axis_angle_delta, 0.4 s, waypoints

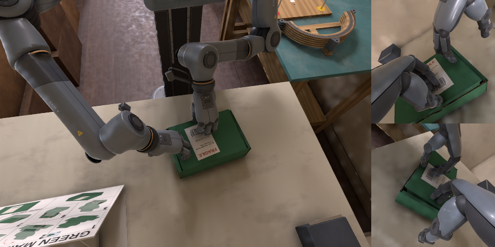R 543 -155 908, 1 -13 -99, -4 99 -13, 77, tips 16 0 124, 28 93 125, 6 93 124, -17 93 121. L 477 -42 906, -5 -10 -99, -99 -13 6, 22, tips 16 -24 124, 25 -64 125, 6 -62 124, -14 -65 121. Base. Camera 776 -146 1520, -45 10 -89, 20 98 1

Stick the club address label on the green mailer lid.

right position: 0.0 0.0 -0.4; rotation: -0.95 0.19 0.25 0.6; gripper: 7.8; thumb: 0.0 0.0 0.0; index: 0.0 0.2 0.0; middle: 0.0 0.0 0.0; ring: 0.0 0.0 0.0
left position: 6.4 0.9 -0.9; rotation: 0.42 0.40 0.81 0.2; gripper: 1.5; thumb: 0.1 -0.8 -0.2; index: 0.0 0.0 0.0; middle: 0.0 -0.5 0.2; ring: 0.0 0.0 0.0
base: 0.0 0.0 0.0
